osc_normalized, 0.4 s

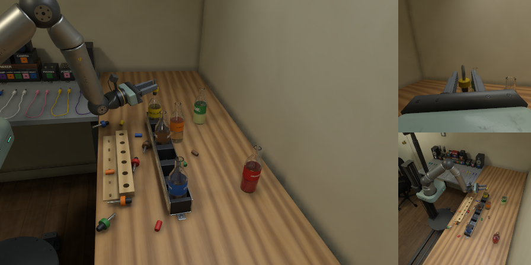R 655 215 202, 93 33 19, 33 -94 0, 32. Base. Camera 516 -839 655, 27 80 -53, 96 -27 9

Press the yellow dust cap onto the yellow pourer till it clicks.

[-0.174, -0.172, 0.042, 0.206, 0.326, -0.051, 0.42, 0.000, 0.000, 0.000]
